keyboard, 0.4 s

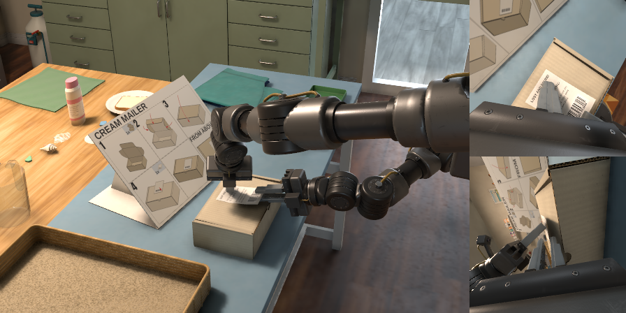R 56 884 1242, -91 26 33, 24 97 -9, 12. L -24 888 1280, -1 90 44, 100 1 0, 0. Base. Camera 982, -1 53 85, 100 1 0

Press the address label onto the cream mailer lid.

R> d19 s7
